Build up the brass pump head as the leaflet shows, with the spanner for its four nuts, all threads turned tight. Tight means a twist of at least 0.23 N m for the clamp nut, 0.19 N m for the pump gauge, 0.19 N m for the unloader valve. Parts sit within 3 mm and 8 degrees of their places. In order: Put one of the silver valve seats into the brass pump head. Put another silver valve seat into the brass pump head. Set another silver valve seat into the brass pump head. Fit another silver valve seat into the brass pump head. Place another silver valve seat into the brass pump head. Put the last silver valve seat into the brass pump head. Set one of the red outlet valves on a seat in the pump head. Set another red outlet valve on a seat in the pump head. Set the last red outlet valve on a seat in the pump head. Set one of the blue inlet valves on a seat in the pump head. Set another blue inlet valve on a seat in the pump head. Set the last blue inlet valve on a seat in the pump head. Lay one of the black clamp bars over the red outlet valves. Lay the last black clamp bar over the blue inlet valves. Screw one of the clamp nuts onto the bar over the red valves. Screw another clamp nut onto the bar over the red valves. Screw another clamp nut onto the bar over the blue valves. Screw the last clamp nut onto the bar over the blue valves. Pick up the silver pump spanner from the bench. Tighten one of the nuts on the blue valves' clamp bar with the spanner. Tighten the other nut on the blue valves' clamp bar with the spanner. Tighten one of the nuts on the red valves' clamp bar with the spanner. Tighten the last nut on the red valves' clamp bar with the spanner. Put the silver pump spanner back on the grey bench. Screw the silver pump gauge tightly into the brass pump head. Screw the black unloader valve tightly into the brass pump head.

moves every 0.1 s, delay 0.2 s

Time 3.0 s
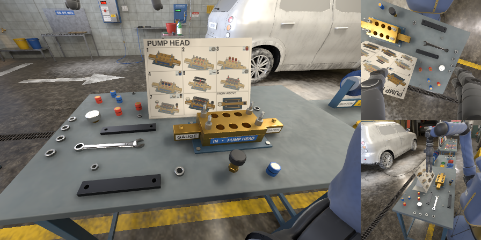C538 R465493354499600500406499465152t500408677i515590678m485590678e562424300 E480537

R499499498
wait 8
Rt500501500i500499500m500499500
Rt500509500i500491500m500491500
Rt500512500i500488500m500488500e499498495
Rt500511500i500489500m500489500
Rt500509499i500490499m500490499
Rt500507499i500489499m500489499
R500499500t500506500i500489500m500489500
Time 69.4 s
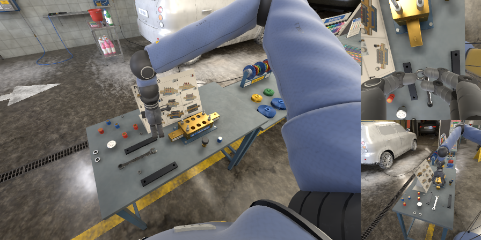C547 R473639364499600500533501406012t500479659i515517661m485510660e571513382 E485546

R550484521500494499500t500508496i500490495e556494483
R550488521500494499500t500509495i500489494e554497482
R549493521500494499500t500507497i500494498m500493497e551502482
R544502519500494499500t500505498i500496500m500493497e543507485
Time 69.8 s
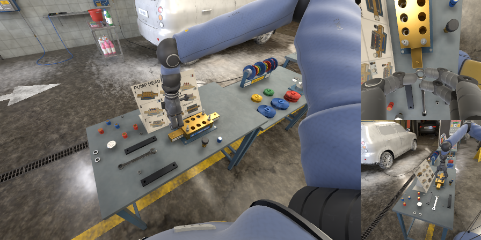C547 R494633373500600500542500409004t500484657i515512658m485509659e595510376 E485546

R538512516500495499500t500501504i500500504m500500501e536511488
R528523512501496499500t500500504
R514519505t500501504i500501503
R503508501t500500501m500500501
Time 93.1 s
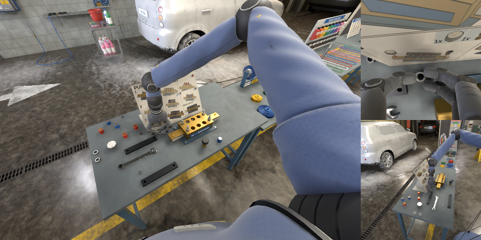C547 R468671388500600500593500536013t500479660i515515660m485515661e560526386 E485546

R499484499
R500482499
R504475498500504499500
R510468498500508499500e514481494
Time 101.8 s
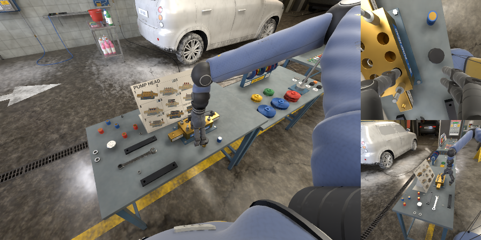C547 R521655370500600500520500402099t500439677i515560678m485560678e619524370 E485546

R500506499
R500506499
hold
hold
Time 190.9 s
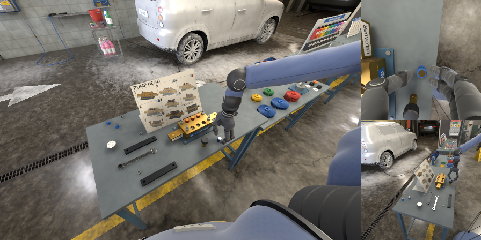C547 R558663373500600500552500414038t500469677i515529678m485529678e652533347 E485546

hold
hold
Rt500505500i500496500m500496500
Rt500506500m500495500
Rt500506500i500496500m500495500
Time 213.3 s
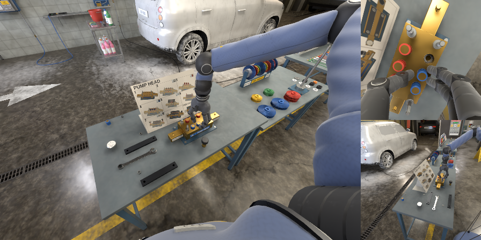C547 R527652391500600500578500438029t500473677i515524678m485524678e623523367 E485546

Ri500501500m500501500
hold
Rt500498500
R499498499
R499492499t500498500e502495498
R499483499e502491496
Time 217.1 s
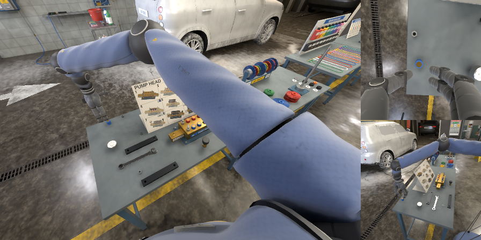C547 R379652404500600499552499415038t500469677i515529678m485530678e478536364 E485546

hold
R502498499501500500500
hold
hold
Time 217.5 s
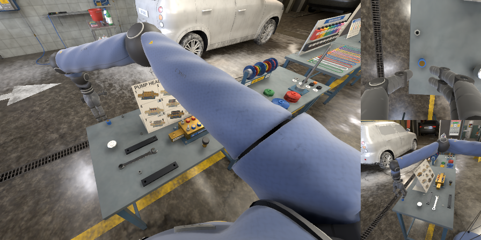C547 R378652405500600500552500415038t500469677i515529678m485530678e476537362 E485546

hold
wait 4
R502499499
hold
hold
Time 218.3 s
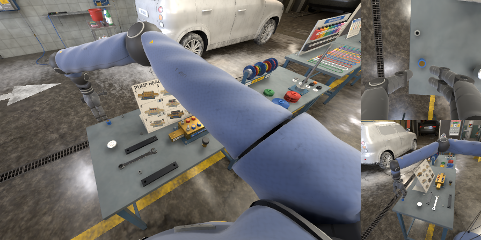C547 R378652405500600500552500415038t500469677i515529678m485530678e476537362 E485546

hold
R504504500
R507509502
R509516504
R508518503
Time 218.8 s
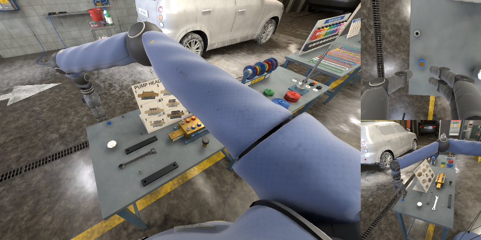C547 R379653406500600500552500415038t500469677i515529678m485530678e477537363 E485546

R505519501
R502517500
R501513499
R501508499
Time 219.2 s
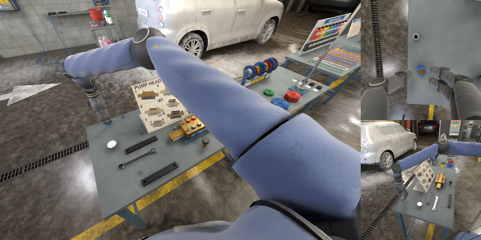C547 R382661407500600500552500415038t500469677i515529678m485530678e478542364 E485546

R501504499
R500501499
hold
Rt500504500i500496500m500496500
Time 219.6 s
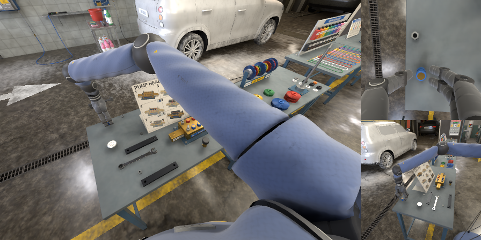C547 R382665407500600500552500415038t500469677i515529678m485530678e478545364 E485546

Rt500505500i500495500
Rt500505500m500496500
Rt500505500i500495500m500496500
Rt500505500i500495500m500496500
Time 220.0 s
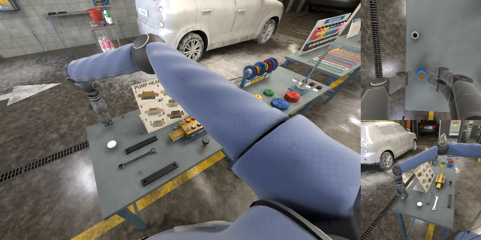C547 R382665407500600500552500415031t500473677i515526678m485527678e478545364 E485546

Rt500505500m500496500
Rt500505500i500495500m500496500
Rt500505500i500495500m500496500
Rt500505500m500496500
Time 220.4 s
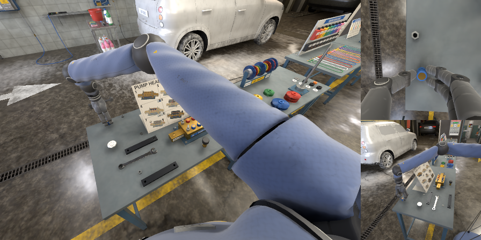C547 R382665407500600500552500415021t500478677i515521678m485522678e478545364 E485546

Rt500501500i500499500m500499500
Rt500505497i500496498m500496498
Rt500510495i500492497m500492497
Rt500514494i500490496m500490496
hold
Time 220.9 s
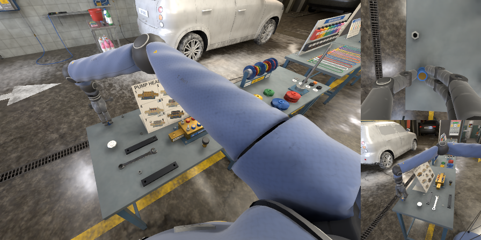C547 R382665407500600500552500415017t500480677i515519678m485521678e478545364 E485546

hold
R501493499
R501489499
R501486499
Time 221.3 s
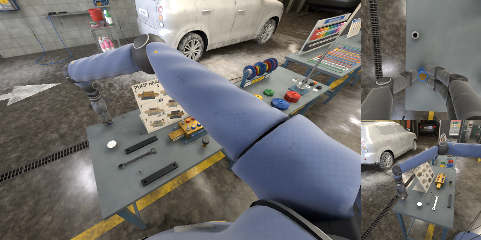C547 R382665407500600500552500415014t500482676i515518678m485520677e478545364 E485546

R500486498
R500484499
R501482498
R505477496
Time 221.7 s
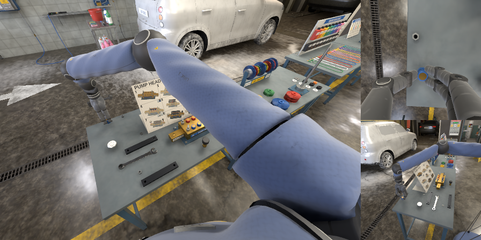C547 R382661407500600500552500415014t500482676i515518678m485520677e479542365 E485546

R511472493500501500500
R521470487
R532472481499501500500e537475517
R541478475499501500500
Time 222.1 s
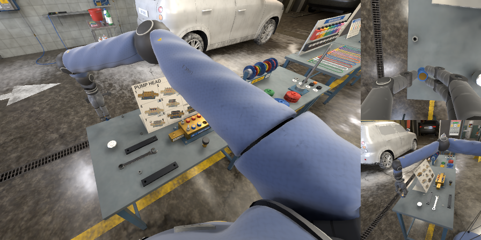C547 R384652406500600501552501414014t500482676i515518678m485520677e483536366 E485546

R547484472499502500500
R550489472499502499500
R551492474499502499500e547481513
R552493477499502499500e546475509
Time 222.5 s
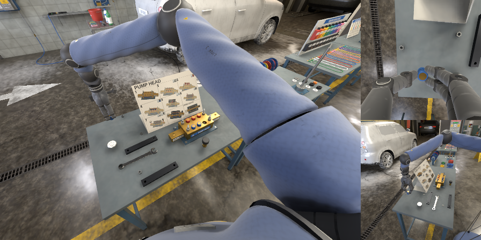C547 R399643397499600501550501413014t500482676i515518678m485520677e502525375 E485546

R554492481e547479508
R556493487498502499500e551489509
R556494491
R556494495499502499500
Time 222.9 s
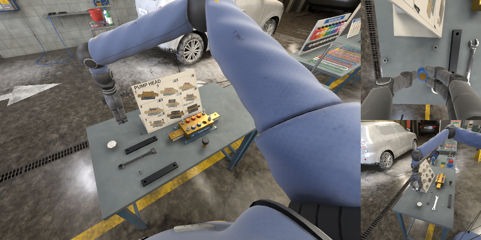C547 R420640388500600502548502412014t500482676i515518678m485520677e523516379 E485546

R556493497499502499500
R556493499499502499500e554496503
R556493501499502499500e554494500
R555493503e553495498
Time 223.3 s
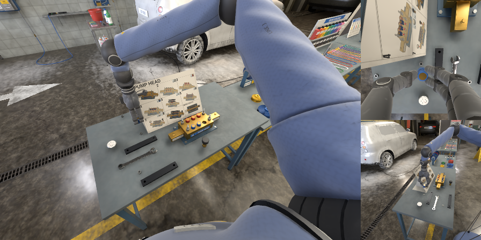C547 R443637386500600501545501411014t500482676i515518678m485520677e545513382 E485546

R555493504499502499500e554497496
R555494505e554498494
R556494506500502499500e554497491
R555494506e554498489
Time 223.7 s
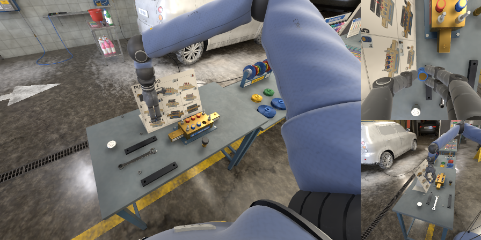C547 R466635387500600500543500410014t500482676i515518678m485520677e568510381 E485546

R555495506500502499500e553500488
R555497506e553504487
R555497506500502499500e553503484
R555500506500502499500e552504482
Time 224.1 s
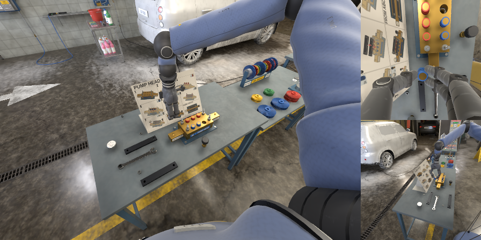C547 R490633390500600500541500409014t500482676i515518678m485520677e590509377 E485546

R554501506500502499500e550506481
R550503505t500511496i500490496m500490497e546509482
R547506505500502499500e540511483
R543511505e536513484
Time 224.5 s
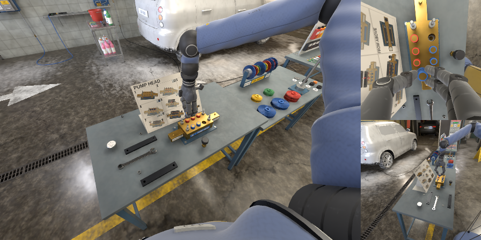C547 R513633393500600500539500408014t500482676i515518678m485520677e612511369 E485546

R539516504e532515486
R530521502500501500500e524516490
R520524501e517523496
R509522500e508524501
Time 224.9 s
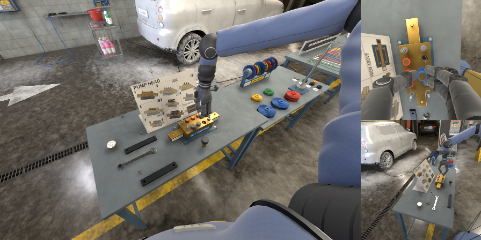C547 R531638396500600500537500407014t500482676i515518677m485520677e627515362 E485546

R502515500
R499507499
hold
hold
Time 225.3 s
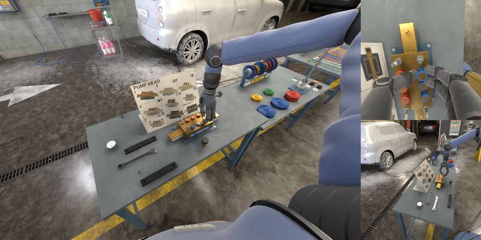C547 R537648397500600500536500407014t500482676i515518677m485520677e631523362 E485546

hold
hold
hold
hold
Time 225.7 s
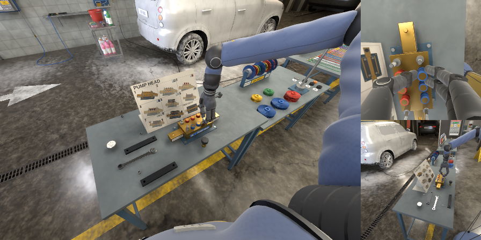C547 R537648397500600500536500407014t500482676i515518677m485520677e631523362 E485546

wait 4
R498498499
hold
hold
hold
R498500498
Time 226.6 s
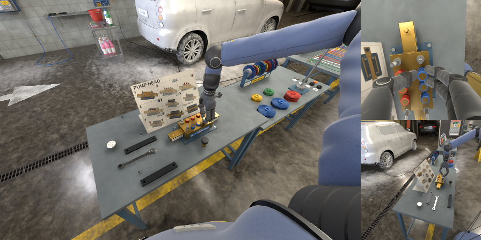C547 R537648397500600500536500407014t500482676i515518677m485520677e631523362 E485546

R497502498
R498502499
R499501499
R499501499
R499501498
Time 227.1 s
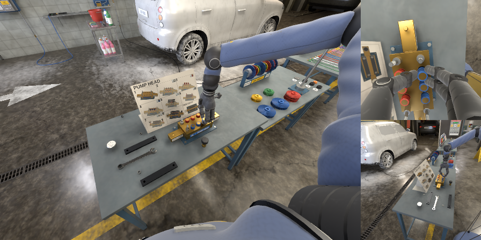C547 R536649396500600500536500407014t500482676i515518677m485520677e631524363 E485546

hold
hold
R499500499
hold
hold
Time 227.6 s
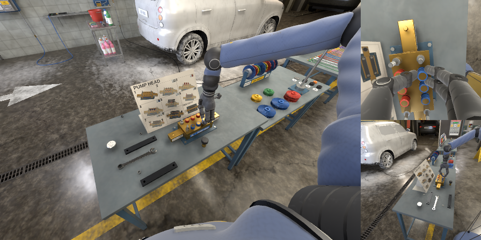C547 R536650397500600500536500407014t500482676i515518677m485519677e631524363 E485546

R499497498
R499495498
R499495499
hold
hold
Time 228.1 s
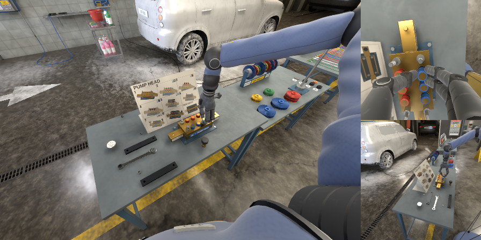C547 R536649396500600500536500407014t500482676i515518677m485519677e631524363 E485546

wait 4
R500499498
R500500498
R500500499
R500501499
R499501499
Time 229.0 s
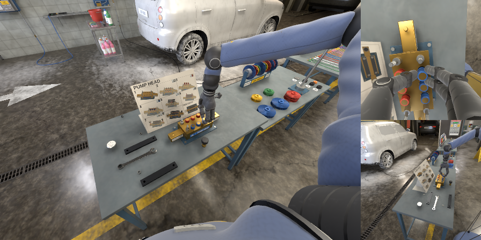C547 R536649396500600500536500407014t500482676i515518677m485519677e631524362 E485546

R499501499
hold
hold
hold
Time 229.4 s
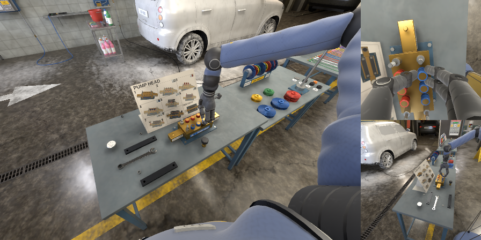C547 R536650397500600500536500407014t500482676i515518677m485519677e631524363 E485546

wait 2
R500500498
R500502499
R499503499
R499503499
R499502498
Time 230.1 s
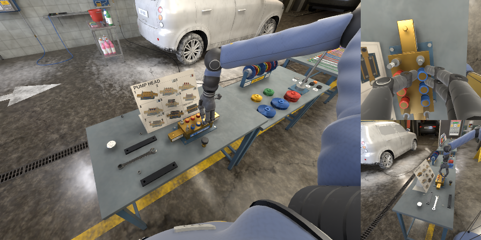C547 R536651397500600500536500407014t500482676i515518677m485519677e631525363 E485546

R500502498
hold
R499500499t500508497i500493497m500493497
R499499499t500503499i500498499m500497499
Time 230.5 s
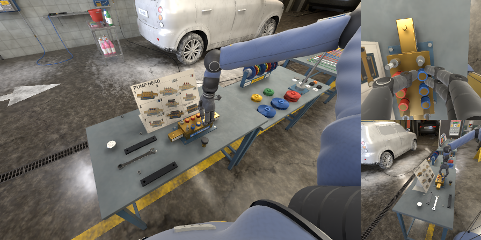C547 R536653396500600500536500407014t500482676i515518677m485519677e631526363 E485546

Rt500499500i500501500m500501500
Rt500498500i500502500m500502500
Rt500496500i500503500m500503500
Ri500503500m500503500
Rt500497500m500503500
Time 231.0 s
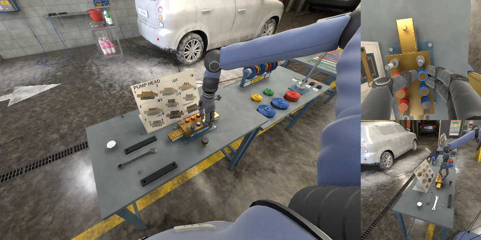C547 R536653397500600500536500407018t500480676i515520677m485521678e631526363 E485546

Rt500497500
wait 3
Ri500501500
hold
hold
R499492499499500499500
R499485499498500498500t500500501
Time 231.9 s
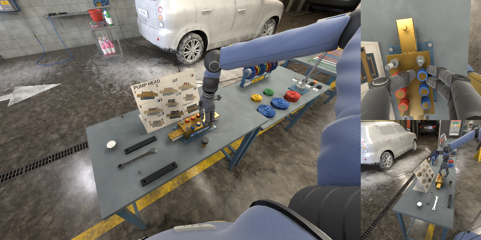C547 R536653397500600500536500407025t500476676i515522677m485524677e631526363 E485546

R499482499497500499500t500499500m500499500e496490500
R499485499498500499500t500499500i500501500
R499490499499500499500t500499500
R499496499i500501501
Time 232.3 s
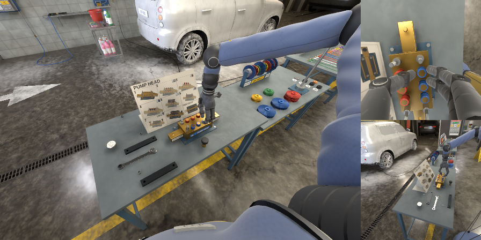C547 R536648396501600497536497407025t500476676i515523677m485524677e629523363 E485546

Rm500500501
hold
Rt500499501i500501500m500501501
Rt500490504i500510503m500510503
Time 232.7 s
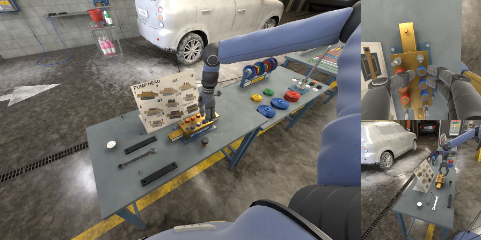C547 R536647397502600496536496407027t500475676i515524678m485524678e629522363 E485546

Rt500470507i500527505m500527505
Rt500451504i500550503m500550503
Rt500445497i500551499m500551499
Rt500460494i500537496m500537496
Ri500523495m500523495
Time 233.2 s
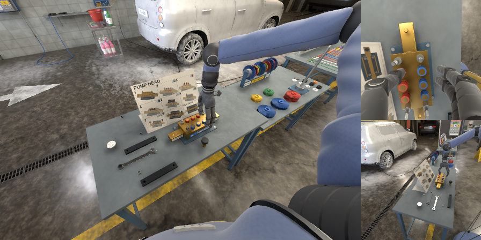C547 R536646397502600496536496407097t500439683i515559684m485559684e629522363 E485546

Rt500491497
Ri500506498m500506498
R499498498
R495495496t500500499
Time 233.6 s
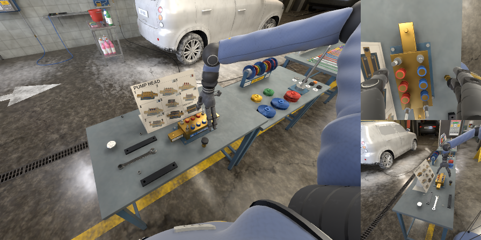C547 R536647397502600496536496407152t500408677i515589679m485589679e629522363 E485546

R488493493t500505500i500496500m500496500
R477493487500499500500t500513500i500488500m500488500
R468496481500498500500t500512500
R459500476500497500500t500511500i500490499m500490499e470498516
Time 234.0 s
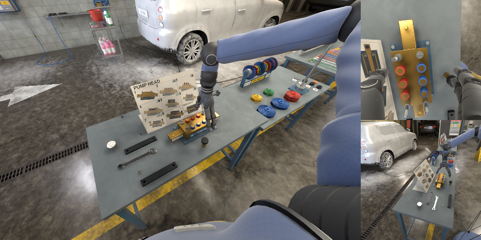C547 R533645395502600496536496407152t500410677i515588679m485588679e627521364 E485546

R454502474t500508499i500490499m500490499e464498518
R451503471500497500500t500506500i500489500m500490500e461499519
R452504469t500506500i500489500m500489500e460503519
R455506464499497500500t500506500i500488500m500488500e461505518
